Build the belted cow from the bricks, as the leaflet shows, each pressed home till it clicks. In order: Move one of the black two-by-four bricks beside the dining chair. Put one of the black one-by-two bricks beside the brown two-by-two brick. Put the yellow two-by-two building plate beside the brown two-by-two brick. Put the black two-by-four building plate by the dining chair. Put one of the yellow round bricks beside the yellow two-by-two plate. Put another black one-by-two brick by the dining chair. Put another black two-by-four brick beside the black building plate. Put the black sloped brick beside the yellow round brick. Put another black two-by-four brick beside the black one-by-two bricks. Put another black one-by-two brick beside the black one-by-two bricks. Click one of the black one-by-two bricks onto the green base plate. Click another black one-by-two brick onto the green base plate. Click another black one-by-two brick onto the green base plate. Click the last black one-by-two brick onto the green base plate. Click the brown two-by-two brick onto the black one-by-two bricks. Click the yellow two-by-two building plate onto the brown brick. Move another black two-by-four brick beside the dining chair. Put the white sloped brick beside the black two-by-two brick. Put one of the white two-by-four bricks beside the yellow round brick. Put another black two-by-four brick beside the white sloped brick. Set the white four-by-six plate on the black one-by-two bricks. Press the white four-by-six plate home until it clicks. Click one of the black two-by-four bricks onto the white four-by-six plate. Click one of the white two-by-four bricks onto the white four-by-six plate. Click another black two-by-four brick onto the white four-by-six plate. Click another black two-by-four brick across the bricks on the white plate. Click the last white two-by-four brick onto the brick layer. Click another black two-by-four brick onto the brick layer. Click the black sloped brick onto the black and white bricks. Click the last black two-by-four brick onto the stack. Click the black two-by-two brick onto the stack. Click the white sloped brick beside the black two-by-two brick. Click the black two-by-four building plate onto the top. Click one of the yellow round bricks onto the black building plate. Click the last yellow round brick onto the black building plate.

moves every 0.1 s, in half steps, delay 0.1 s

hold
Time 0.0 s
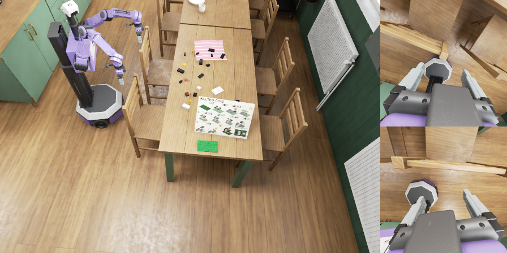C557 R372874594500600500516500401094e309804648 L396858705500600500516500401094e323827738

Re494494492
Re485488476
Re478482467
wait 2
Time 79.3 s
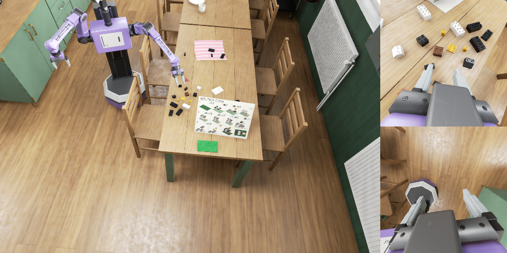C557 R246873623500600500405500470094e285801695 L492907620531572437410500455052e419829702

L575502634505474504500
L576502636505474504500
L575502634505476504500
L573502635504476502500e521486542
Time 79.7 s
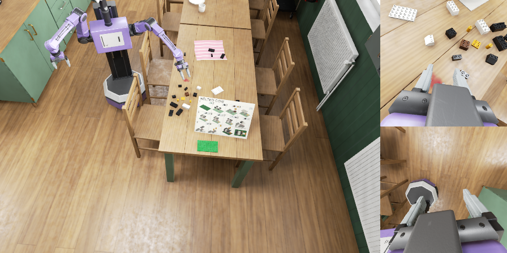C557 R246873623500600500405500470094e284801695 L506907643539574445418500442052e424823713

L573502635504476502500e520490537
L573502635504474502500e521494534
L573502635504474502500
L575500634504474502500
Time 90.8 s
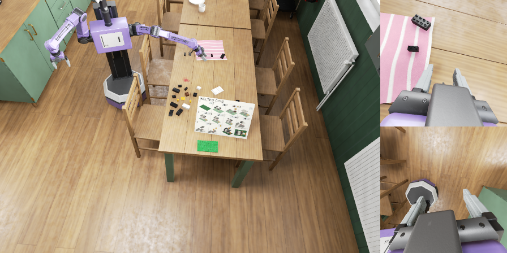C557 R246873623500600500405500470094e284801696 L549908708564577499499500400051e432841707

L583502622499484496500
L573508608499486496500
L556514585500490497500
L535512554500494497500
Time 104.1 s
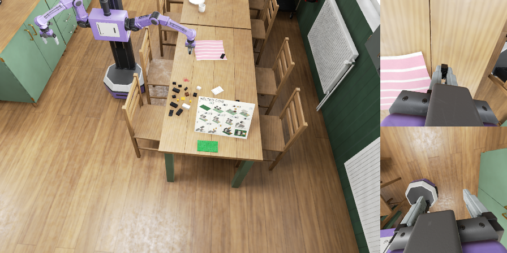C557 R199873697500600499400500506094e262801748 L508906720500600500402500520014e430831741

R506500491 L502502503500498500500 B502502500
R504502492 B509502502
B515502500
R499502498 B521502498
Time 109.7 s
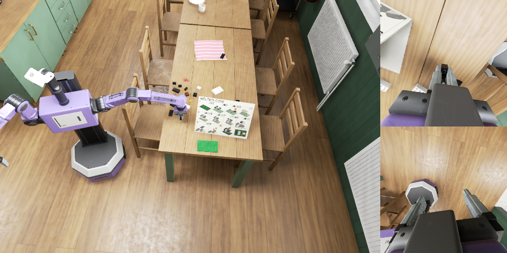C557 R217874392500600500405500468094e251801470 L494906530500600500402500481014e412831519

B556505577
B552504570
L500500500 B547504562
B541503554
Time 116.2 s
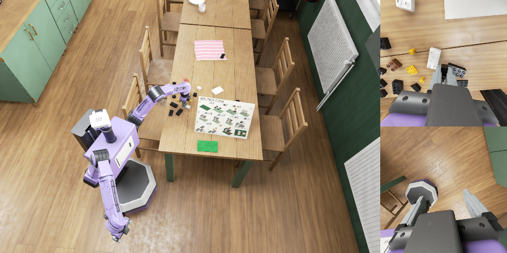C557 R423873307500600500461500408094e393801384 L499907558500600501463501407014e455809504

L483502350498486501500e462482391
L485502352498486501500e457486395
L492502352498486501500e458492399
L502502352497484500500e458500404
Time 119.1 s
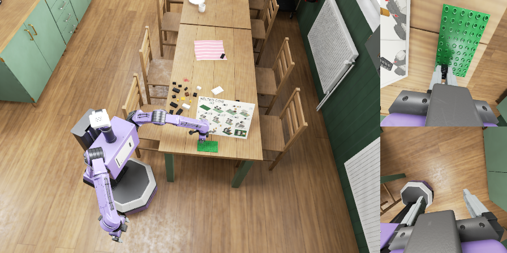C557 R424868307513599498485500401094e387799385 L535915480500600500496500400014e462821467

R507464502499456476500e497500502
R504464502500458477500e495498496
R505464504502458476500e494498489
R505462504503456478500e492496483
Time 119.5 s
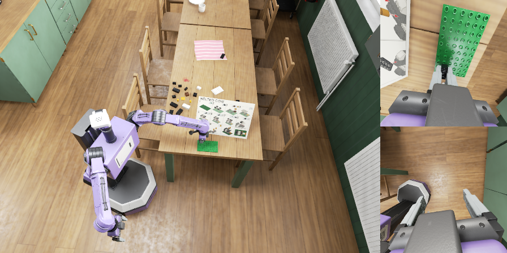C557 R425862308526597502508500400094e386799386 L535915480500600500496500400014e462821467

R505462504505456476500e490496477
R504462505506456478500e489496471
R504464505508456477500e485496466
R503464508509456478500e484496462
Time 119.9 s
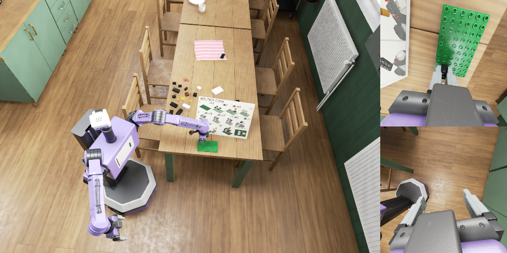C557 R425856308536593512531500405094e385798383 L535915480500600500496500400014e462821467

R503462508510456477500e481498457
R502462506512458479500e480498453
R500462507513458480500e479500448
R500462507514456482500e479502446
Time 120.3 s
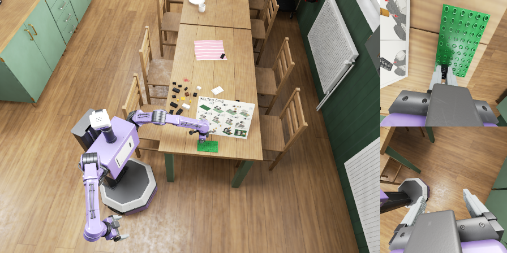C557 R426850309542586528555500416094e381798375 L535915480500600500496500400014e462821467

R499462508516456481500e477504442
R499462508517456482500e476506438
R499464508517458482500e476508441
R499474506512470489500
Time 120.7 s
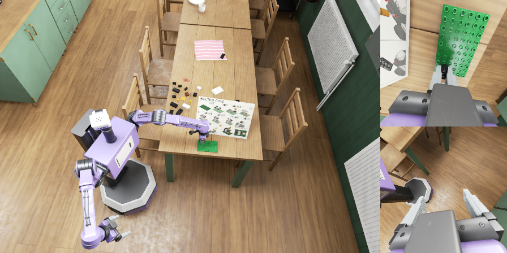C557 R426844311542580543571500430094e379798369 L535915480500600500496500400014e462821467

R500484503
R498494501503494498500
hold
hold
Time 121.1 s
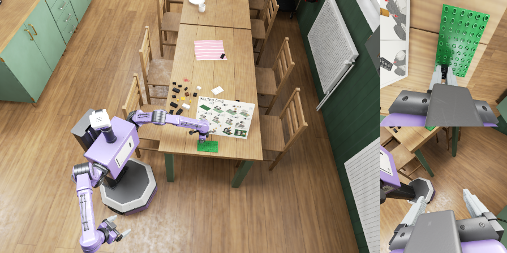C557 R426842311540577550578500437094e376799363 L535915480500600500496500400014e462821467

R500500500
hold
L501506502
L503512500
L506518501
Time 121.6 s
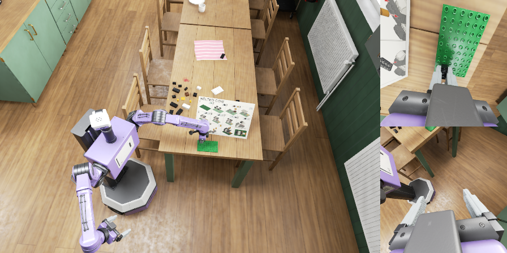C557 R426842311540577550578500437094e376799363 L535916480500600500496500400014e462822467

L506520501
L504516502
L503512500
hold
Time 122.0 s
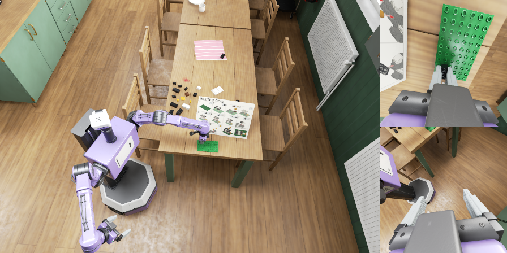C557 R426842311540577550578500437094e376799363 L536918480500600500496500400014e463823467

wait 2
L500506500
L500510500
L500514500
L500518500
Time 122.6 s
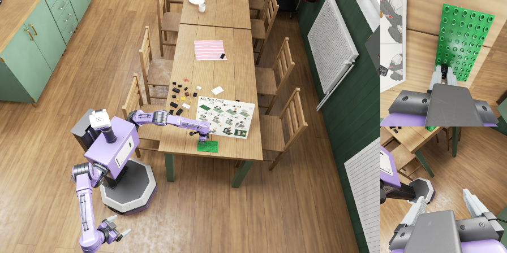C557 R426842311540577550578500437094e376799363 L536919480500600500496500400014e464823467

L500520500
L500522500
hold
hold
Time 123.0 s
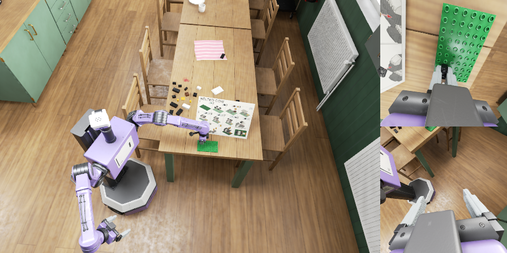C557 R425842311540576550578500437094e376799363 L536919480500600500496500400014e464824467

hold
L500512500
L498502501e495500494
L498500501e495498494
L498500501500500500510e496500495
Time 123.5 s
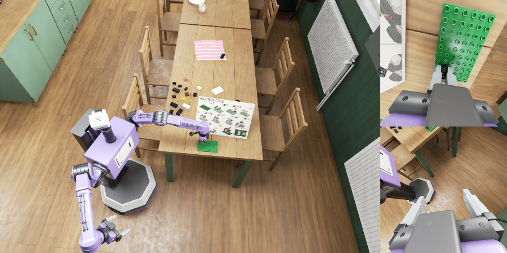C557 R426842311540577550578500437094e376799363 L536919480500600500496500400014e464824467

L498500501500500500509e500500497
L500494500
L500468500
L496440505500500500511
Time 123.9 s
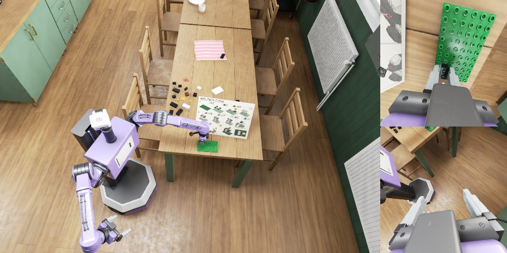C557 R426842311540577550578500437094e376799363 L536919480500600500496500400024e464824467

L475420526
L447414552
L417428576500502500500e432436519
L402442593e427438519
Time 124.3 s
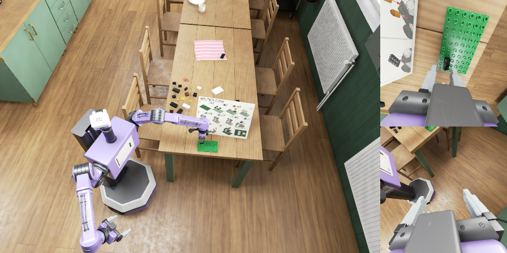C557 R426842311540577550578500437094e376799363 L531908485500600500496500400035e456815469

L394456602e427444522
L390462604e430448527
L391466608e435454531
L395470613e441460534
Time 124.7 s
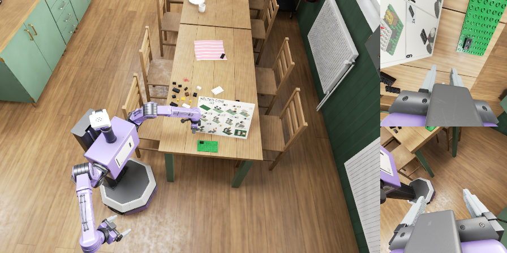C557 R426842311540577550578500437094e376799363 L518901498501600500495500400035e447808472

L402476620e454466542
L413484627500502503500e467474549
L423492634e490484547
L431500641e515498534
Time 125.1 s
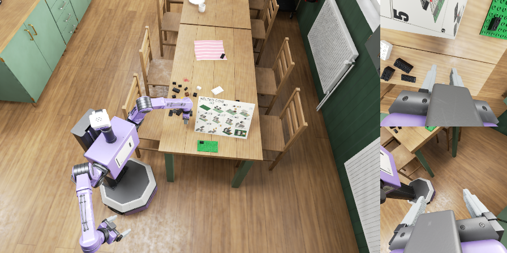C557 R426842311540577550578500437094e376799363 L503897516501600500495500400035e439802478

L439506645501502502500e542512523
L448508648e555518534
L457512649e554516559
L462516653e548514584
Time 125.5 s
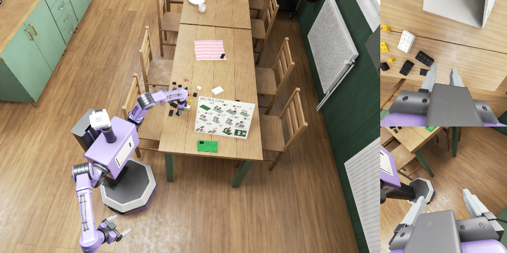C557 R426842311540577550578500437094e376799363 L492897540500600499494499400035e445803486

L466520655e541516602
L467522657503502500500e532520611
L470524657e529528616
L471524656e526536615
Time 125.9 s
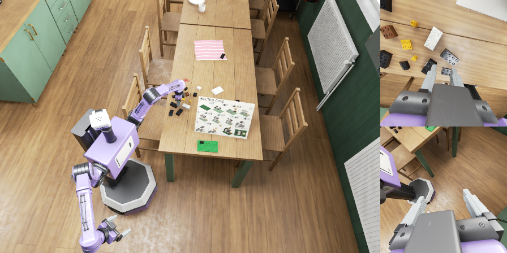C557 R426842311540577550578500437094e376799363 L488899561500600499494499400035e449805498

L471524656e533548608
L471524656e530554607
L470524654e521560612
L471524656e509566616
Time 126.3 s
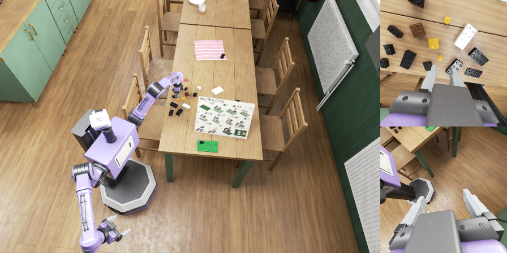C557 R426842311540577550578500437094e376799363 L483903587500600499493499400035e455813520

L470524654503502500500e509580613
L471524656e500590614
L471524656e496606615
L473524652e483618615
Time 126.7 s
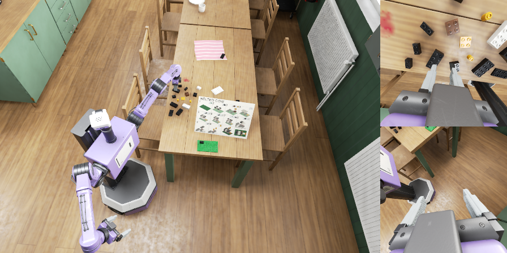C557 R426842311540577550578500437094e376799363 L479907611500600499492499400035e455826538

L475528631e475618603
L480530604e473610585
L486524565502502499500e481578554
L493516535e489546528
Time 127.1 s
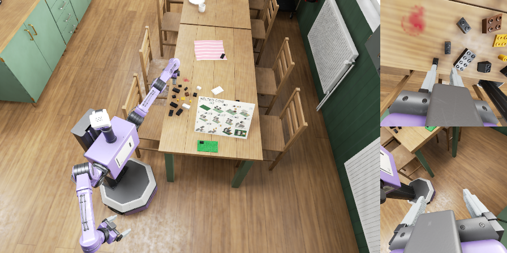C557 R426842311540577550578500437094e376799363 L476910629500600499492499400035e452840550

L498506514
hold
hold
hold
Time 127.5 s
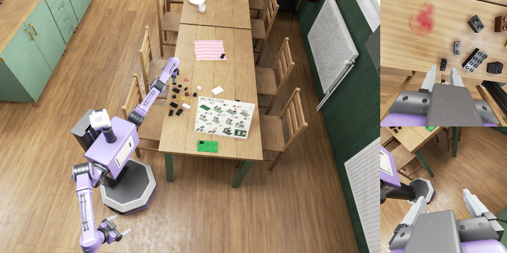C557 R426842311540577550578500437094e376799363 L475912633500600500491500400035e451845554

L501518502500498500495
L501536502
L500552500
L500554500
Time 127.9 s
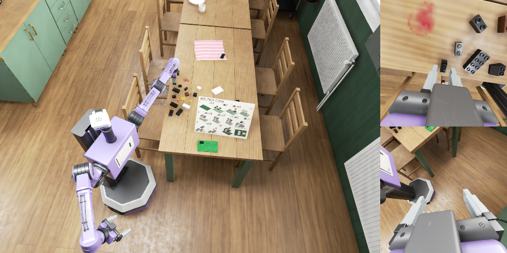C557 R426842311540577550578500437094e376799363 L475915633500600500492500400030e451846554

L500540500
hold
hold
hold
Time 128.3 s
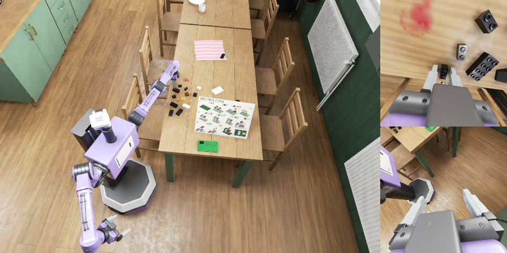C557 R426842311540577550578500437094e376799363 L475921634500600500492500400030e451849555

hold
L500500500500500500470
hold
hold
hold
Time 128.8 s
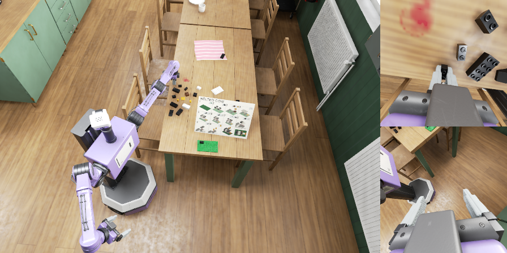C557 R426842311540577550578500437094e376799363 L475921634500600500492500400014e451849555

L500484497
L501456494
L507436470
L514434432
L523446391
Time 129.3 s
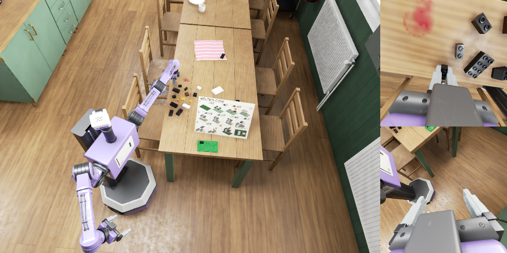C557 R426842311540577550578500437094e376799363 L476917633500600500492500400014e451846554

L527464363
L529478349e548404370
L530486346498498501500
L531488345
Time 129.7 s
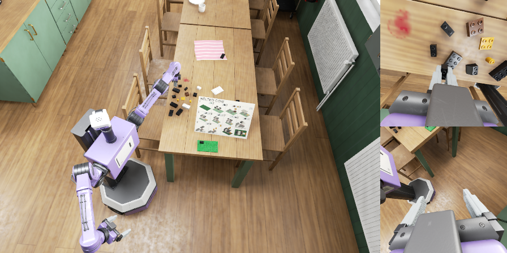C557 R426842311540577550578500437094e376799363 L479909615501600501492501400014e458829537

L531488345
L531488345
L531488345e506456371
L530490346498500501500
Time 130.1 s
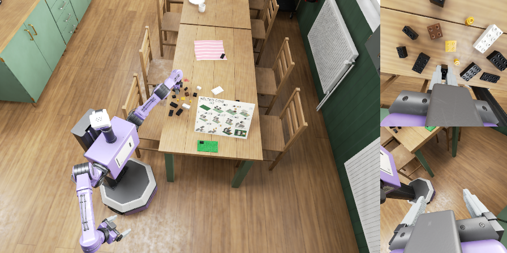C557 R426842311540577550578500437094e376799363 L484907591501600501493501400014e462818517

L530490346
L530490346498498501500
L531488345e475482376
L531488345e471488377
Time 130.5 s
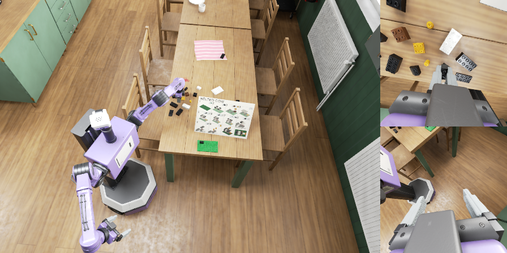C557 R426842311540577550578500437094e376799363 L489905564500600501494501400014e460812492

L533488346e463494380
L533488346e458498387
L533488346e451502394
L535490347
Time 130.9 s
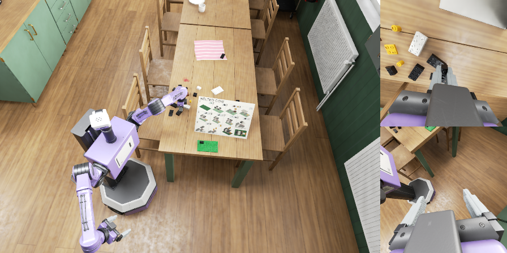C557 R426842311540577550578500437094e376799363 L494904544500600501494501400014e456811478

L539492349498498501500e442496429
L548494350e442484459
L556496354e448476487
L567498358e463476507
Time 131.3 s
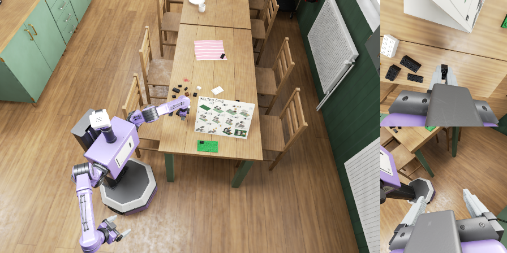C557 R426842311540577550578500437094e376799363 L499903520500600501495501400014e447811465

L576502361e484484519
L587504366e506494521
L595506370498498497500e526506515
L600510373e544518512
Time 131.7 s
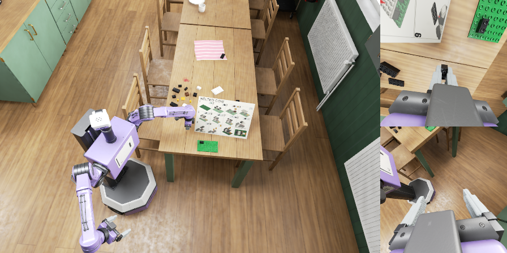C557 R426842311540577550578500437094e376799363 L510903499499600501495501400014e443809466

L604512378e556528508
L603514384
L596518391
L579528412
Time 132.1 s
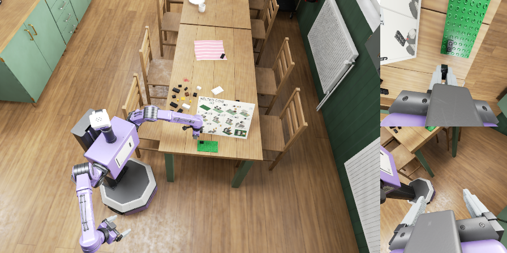C557 R426842311540577550578500437094e376799363 L525904480500600501496501400014e451812467

L553544438
L532546466
L515534484
hold
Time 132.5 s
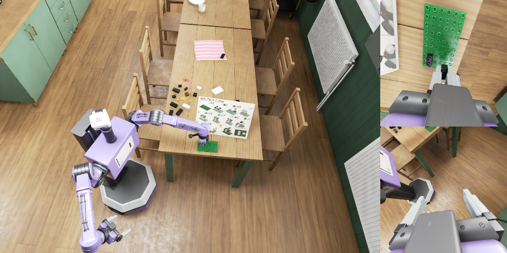C557 R426842311540577550578500437094e376799363 L535910469500600501496501400014e459820465

hold
hold
hold
hold
L503512500
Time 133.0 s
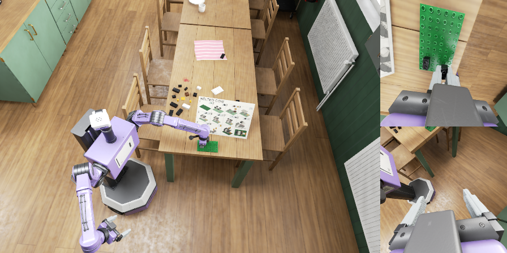C557 R426842311540577550578500437094e376799363 L535912468500600500496500400014e460821465

L503524500
L503534500
L500536500
L500530500
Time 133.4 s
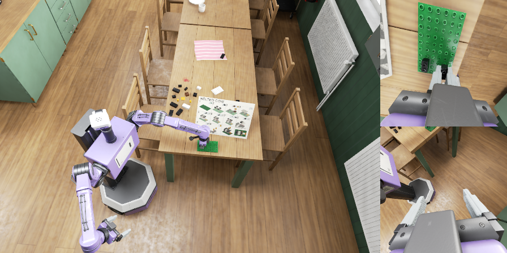C557 R426842311540577550578500437094e376799363 L536916468500600500496500400014e461822465

L500520500
hold
hold
hold
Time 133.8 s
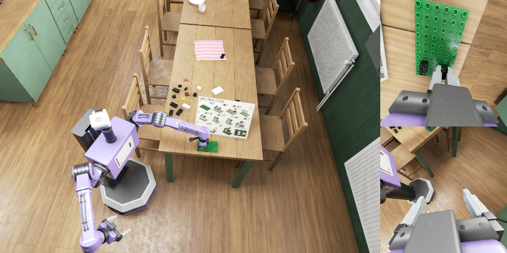C557 R426842311540577550578500437094e376799363 L536919468500600500496500400014e462823465

L500506500
L500510500
L500516500
L500518500
L500520500
